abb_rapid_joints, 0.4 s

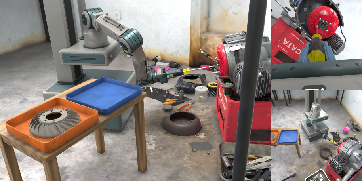R joints 42 95 25 115 -52 -100 -89, 560 -14 332, 98 12 18, -6 -65 76, 31. Torso joints 99. Base. Camera 746 -1589 952, -25 87 -42, 97 25 -6
MoveAbsJ [41.8,94.8,25.2,114.9,-51.6,-99.9,-89.5], vmax, fine, tool0;
g_MoveTo 30.8;
Set_torso [98.5];
Set_base [0.0,0.0,0.0];

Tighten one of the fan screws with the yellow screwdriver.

MoveAbsJ [42.4,94.7,25.3,114.6,-52.2,-99.1,-90.7], vmax, fine, tool0;
g_MoveTo 21.1;
Set_torso [100.4];
